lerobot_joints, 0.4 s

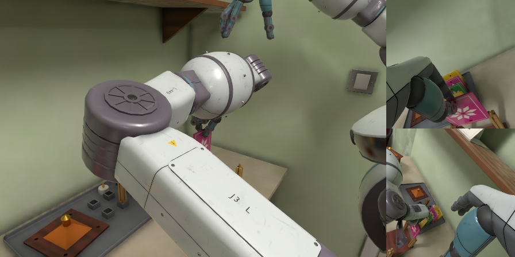R joints 28 123 43 84 134 -85 -12, 598 -418 1398, 0 0 -100, 82 57 0, 119, tips 21 -14 152, 30 130 154, 6 130 155. L joints 146 -1 -85 96 68 -101 100, 660 -278 1089, 11 0 -99, -99 -12 -11, 0, tips 22 -50 153, 25 -68 154, 9 -55 79. Torso joints 290. Base. Camera 283 417 1411, 48 -80 -37, -85 -53 4
{"right_j1.pos": 28.1, "right_j2.pos": 123.2, "right_j3.pos": 42.9, "right_j4.pos": 84.5, "right_j5.pos": 134.3, "right_j6.pos": -85.3, "right_j7.pos": -12.4, "right_grip.pos": 100, "right_thumb_x.pos": 21.3, "right_thumb_y.pos": -13.6, "right_thumb_z.pos": 151.9, "right_index_x.pos": 29.9, "right_index_y.pos": 129.6, "right_index_z.pos": 153.6, "right_middle_x.pos": 5.8, "right_middle_y.pos": 130.3, "right_middle_z.pos": 154.5, "left_j1.pos": 146.3, "left_j2.pos": -0.6, "left_j3.pos": -85.4, "left_j4.pos": 95.8, "left_j5.pos": 68.1, "left_j6.pos": -100.8, "left_j7.pos": 99.6, "left_grip.pos": 0, "left_thumb_x.pos": 21.6, "left_thumb_y.pos": -50.4, "left_thumb_z.pos": 152.6, "left_index_x.pos": 24.7, "left_index_y.pos": -68.3, "left_index_z.pos": 154.1, "left_middle_x.pos": 8.9, "left_middle_y.pos": -55.3, "left_middle_z.pos": 78.8, "t1.pos": 289.8, "forward.pos": 0.0, "left.pos": 0.0, "turn_left.pos": 0.0}

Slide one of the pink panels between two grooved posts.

{"right_j1.pos": 28.0, "right_j2.pos": 123.2, "right_j3.pos": 42.9, "right_j4.pos": 84.5, "right_j5.pos": 134.3, "right_j6.pos": -85.2, "right_j7.pos": -12.4, "right_grip.pos": 100, "right_thumb_x.pos": 21.2, "right_thumb_y.pos": -13.5, "right_thumb_z.pos": 151.9, "right_index_x.pos": 30.0, "right_index_y.pos": 129.5, "right_index_z.pos": 153.6, "right_middle_x.pos": 5.7, "right_middle_y.pos": 130.2, "right_middle_z.pos": 154.5, "left_j1.pos": 144.8, "left_j2.pos": -0.5, "left_j3.pos": -86.6, "left_j4.pos": 97.0, "left_j5.pos": 66.8, "left_j6.pos": -100.2, "left_j7.pos": 101.0, "left_grip.pos": 0, "left_thumb_x.pos": 24.6, "left_thumb_y.pos": -61.4, "left_thumb_z.pos": 149.6, "left_index_x.pos": 26.7, "left_index_y.pos": -58.3, "left_index_z.pos": 151.1, "left_middle_x.pos": 8.9, "left_middle_y.pos": -55.3, "left_middle_z.pos": 78.7, "t1.pos": 290.0, "forward.pos": 0.1, "left.pos": 0.0, "turn_left.pos": 0.0}
